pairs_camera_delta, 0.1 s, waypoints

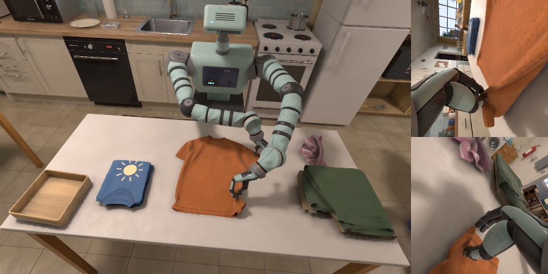R 268 98 1023, -12 75 65, 86 41 -32, 41, tips 12 12 105, 18 66 105, 3 66 105. L 122 228 815, -17 97 17, 99 16 4, 0, tips 15 -39 102, 18 -49 105, 3 -41 102. Base. Camera 1610, 2 -72 -70

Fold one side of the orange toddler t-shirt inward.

R: position x=+0 y=+1 z=+1 rotation rx=-0.2 ry=+0.0 rz=-0.1 grip=-1 thumb thumb_x=+0 thumb_y=+1 thumb_z=+0 index index_x=+0 index_y=+0 index_z=+0 middle middle_x=+0 middle_y=-1 middle_z=+0 | L: position x=+0 y=+0 z=+0 rotation rx=-0.1 ry=-0.1 rz=+0.0 thumb thumb_x=+2 thumb_y=-23 thumb_z=-14 index index_x=-1 index_y=+24 index_z=-12 middle middle_x=+1 middle_y=+4 middle_z=-2 | base forward=+1 left=+0 turn_left=+0.0
